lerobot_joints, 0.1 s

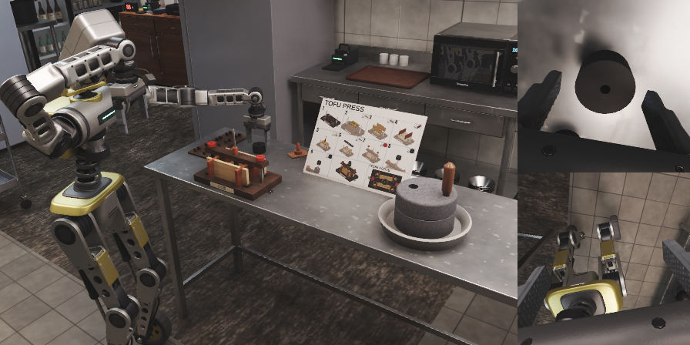R joints 150 42 -108 111 -42 98 -115, 302 -157 1260, 0 0 -100, 0 -100 0, 110. L joints 41 61 -32 58 -115 90 -121, 438 566 895, 0 0 -100, 95 -30 0, 80. Torso joints 462. Base. Camera 1059 -1357 1760, -28 85 -45, 96 28 -6
{"right_j1.pos": 150.0, "right_j2.pos": 42.4, "right_j3.pos": -108.1, "right_j4.pos": 111.4, "right_j5.pos": -41.5, "right_j6.pos": 98.0, "right_j7.pos": -114.7, "right_grip.pos": 100, "left_j1.pos": 41.5, "left_j2.pos": 61.3, "left_j3.pos": -31.6, "left_j4.pos": 58.3, "left_j5.pos": -114.9, "left_j6.pos": 90.1, "left_j7.pos": -121.5, "left_grip.pos": 73, "t1.pos": 461.6, "forward.pos": 0.0, "left.pos": 0.0, "turn_left.pos": 0.0}

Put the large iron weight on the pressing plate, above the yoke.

{"right_j1.pos": 150.0, "right_j2.pos": 42.4, "right_j3.pos": -108.1, "right_j4.pos": 111.4, "right_j5.pos": -41.5, "right_j6.pos": 98.0, "right_j7.pos": -114.7, "right_grip.pos": 100, "left_j1.pos": 41.0, "left_j2.pos": 60.3, "left_j3.pos": -32.1, "left_j4.pos": 56.8, "left_j5.pos": -115.2, "left_j6.pos": 88.4, "left_j7.pos": -122.2, "left_grip.pos": 73, "t1.pos": 461.6, "forward.pos": 0.1, "left.pos": -0.1, "turn_left.pos": 0.0}
